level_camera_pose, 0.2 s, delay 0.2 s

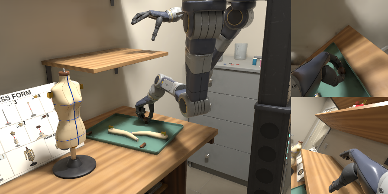R -10 95 1344, -61 74 -27, -74 -66 -12, 96, tips 15 -12 123, 21 106 124, 4 106 125, -13 107 122, -28 104 102. L -11 528 1323, 0 100 0, 82 0 -58, 21, tips 15 -28 124, 24 -65 126, 6 -63 125, -10 -41 58, -21 -40 53. Base. Camera 560, -1 30 95, 100 3 0
R498524586439574473426434488096t500500500i500500500m500500500r500500500l500500500 L497632581500600500582500442021t500500500i500500500m500500500r500500500l500500500 B500500500

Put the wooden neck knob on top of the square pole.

L497630581500600500582500443006t501488497i499507498m500505498r500500498l500500499
